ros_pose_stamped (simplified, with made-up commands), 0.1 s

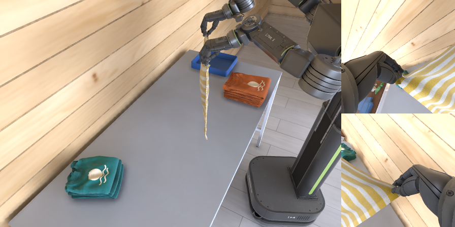R 585 -95 483, 34 -1 -94, 94 -1 34, 0, tips 14 31 106, 19 43 106, 3 41 106, -11 38 102, -23 40 92. L 588 130 482, 34 -1 -94, -94 1 -34, 0, tips 11 -39 102, 18 -47 106, 3 -49 106, -11 -40 103, -23 -40 92. Base. Camera 639 960 981, 9 -73 -68, -100 -7 -5
right_pose: {position: {x: 0.5854, y: -0.0946, z: 0.4834}, orientation: {x: 0.700, y: 0.693, z: 0.121, w: 0.124}}
right_gripper: {position: 0.0000}
right_thumb: {thumb_x: 0.0138, thumb_y: 0.0312, thumb_z: 0.1056}
right_index: {index_x: 0.0189, index_y: 0.0428, index_z: 0.1058}
right_middle: {middle_x: 0.0026, middle_y: 0.0410, middle_z: 0.1058}
right_ring: {ring_x: -0.0106, ring_y: 0.0381, ring_z: 0.1020}
right_little: {little_x: -0.0227, little_y: 0.0403, little_z: 0.0921}
left_pose: {position: {x: 0.5880, y: 0.1296, z: 0.4822}, orientation: {x: -0.692, y: 0.700, z: -0.127, w: 0.120}}
left_gripper: {position: 0.0000}
left_thumb: {thumb_x: 0.0108, thumb_y: -0.0391, thumb_z: 0.1015}
left_index: {index_x: 0.0181, index_y: -0.0467, index_z: 0.1061}
left_middle: {middle_x: 0.0027, middle_y: -0.0489, middle_z: 0.1064}
left_ring: {ring_x: -0.0107, ring_y: -0.0395, ring_z: 0.1027}
left_little: {little_x: -0.0228, little_y: -0.0405, little_z: 0.0921}
base: {forward: 0.0000, left: 0.0000, turn_left: 0.000}

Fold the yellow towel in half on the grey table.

right_pose: {position: {x: 0.5862, y: -0.0960, z: 0.4832}, orientation: {x: 0.700, y: 0.693, z: 0.121, w: 0.123}}
right_thumb: {thumb_x: 0.0168, thumb_y: 0.0674, thumb_z: 0.0857}
right_index: {index_x: 0.0146, index_y: 0.0217, index_z: 0.0947}
right_middle: {middle_x: 0.0044, middle_y: 0.0308, middle_z: 0.1000}
right_ring: {ring_x: -0.0106, ring_y: 0.0384, ring_z: 0.1022}
left_pose: {position: {x: 0.5888, y: 0.1282, z: 0.4820}, orientation: {x: -0.692, y: 0.700, z: -0.125, w: 0.121}}
left_thumb: {thumb_x: 0.0164, thumb_y: -0.0613, thumb_z: 0.0887}
left_index: {index_x: 0.0166, index_y: -0.0276, index_z: 0.0967}
left_middle: {middle_x: 0.0039, middle_y: -0.0373, middle_z: 0.1010}
left_ring: {ring_x: -0.0106, ring_y: -0.0393, ring_z: 0.1026}
left_little: {little_x: -0.0227, little_y: -0.0405, little_z: 0.0921}
base: {forward: -0.0078, left: 0.0023, turn_left: 0.038}
